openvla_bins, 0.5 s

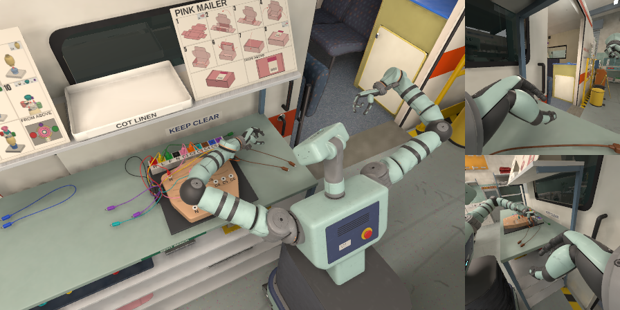R 555 -189 1323, -27 96 3, -93 -27 25, 16, tips 13 19 104, 13 59 105, 5 37 62. L 133 -75 1363, 81 25 53, -6 93 -35, 16, tips 13 -19 105, 13 -59 105, 5 -37 62. Base. Camera 1096, -2 -65 -76

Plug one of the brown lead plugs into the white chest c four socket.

128 128 128 128 128 128 52 128 128 128 128 128 128 128 128 128 164 191 120 71 171 186 49 128 128 128 128 128 128 128 128 128 128 128 128
